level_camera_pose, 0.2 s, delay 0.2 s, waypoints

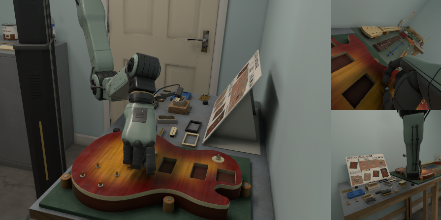R -31 437 641, 0 100 0, -4 0 -100, 8, tips 15 36 128, 32 74 131, 8 53 86, -14 49 77. Base. Camera 498, 2 39 92, 100 -5 0
R492609410500600500496500400008t500500500i500500500m500500500r500500500 B500500500

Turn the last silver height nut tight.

R492609410500600500496500400001t495505500i504494500m500500499
